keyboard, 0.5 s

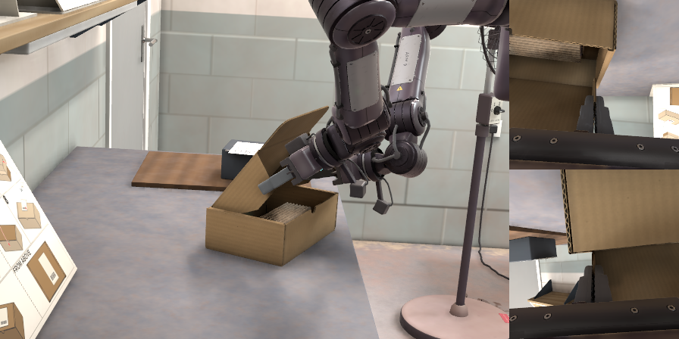R 135 440 1620, -83 31 45, -48 -2 -87, 2. L 45 411 1418, -71 62 35, -43 2 -90, 2. Base. Camera 1412, 1 26 97, 100 -5 0

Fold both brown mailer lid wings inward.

L> a1 z36
